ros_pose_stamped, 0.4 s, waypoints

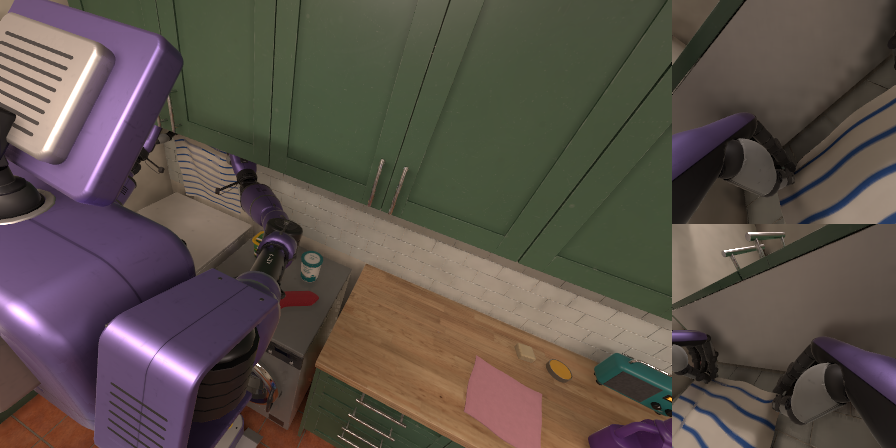R 975 404 492, 60 77 -21, 15 15 98, 0, tips 26 68 217, 37 90 220, 7 85 218, -22 88 213, -49 92 191. L 973 728 493, 98 13 -16, -15 -3 -99, 0, tips 25 -73 217, 38 -92 221, 7 -91 219, -22 -88 213, -48 -92 191. Camera -120 -542 1105, 78 22 -58, 39 -90 18
right_pose: {position: {x: 0.9747, y: 0.4036, z: 0.4919}, orientation: {x: 0.262, y: 0.734, z: 0.596, w: 0.193}}
right_gripper: {position: 0.0000}
right_thumb: {thumb_x: 0.0264, thumb_y: 0.0684, thumb_z: 0.2171}
right_index: {index_x: 0.0366, index_y: 0.0902, index_z: 0.2202}
right_middle: {middle_x: 0.0070, middle_y: 0.0855, middle_z: 0.2183}
right_ring: {ring_x: -0.0217, ring_y: 0.0879, ring_z: 0.2130}
right_little: {little_x: -0.0485, little_y: 0.0919, little_z: 0.1912}
left_pose: {position: {x: 0.9732, y: 0.7278, z: 0.4926}, orientation: {x: -0.573, y: 0.500, z: -0.430, w: 0.488}}
left_gripper: {position: 0.0000}
left_thumb: {thumb_x: 0.0253, thumb_y: -0.0727, thumb_z: 0.2174}
left_index: {index_x: 0.0378, index_y: -0.0917, index_z: 0.2208}
left_middle: {middle_x: 0.0066, middle_y: -0.0905, middle_z: 0.2189}
left_ring: {ring_x: -0.0217, ring_y: -0.0880, ring_z: 0.2129}
left_little: {little_x: -0.0482, little_y: -0.0916, little_z: 0.1912}

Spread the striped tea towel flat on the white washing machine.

right_pose: {position: {x: 0.9759, y: 0.4027, z: 0.4905}, orientation: {x: 0.263, y: 0.732, z: 0.597, w: 0.196}}
right_thumb: {thumb_x: 0.0297, thumb_y: 0.0959, thumb_z: 0.2066}
right_index: {index_x: 0.0349, index_y: 0.0725, index_z: 0.2134}
right_middle: {middle_x: 0.0077, middle_y: 0.0800, middle_z: 0.2155}
right_ring: {ring_x: -0.0217, ring_y: 0.0880, ring_z: 0.2130}
right_little: {little_x: -0.0485, little_y: 0.0926, little_z: 0.1912}
left_pose: {position: {x: 0.9737, y: 0.7292, z: 0.4907}, orientation: {x: -0.574, y: 0.499, z: -0.427, w: 0.489}}
left_gripper: {position: 0.0008}
left_thumb: {thumb_x: 0.0298, thumb_y: -0.1022, thumb_z: 0.2059}
left_index: {index_x: 0.0351, index_y: -0.0711, index_z: 0.2127}
left_middle: {middle_x: 0.0074, middle_y: -0.0825, middle_z: 0.2150}
left_ring: {ring_x: -0.0217, ring_y: -0.0888, ring_z: 0.2129}
left_little: {little_x: -0.0482, little_y: -0.0923, little_z: 0.1912}
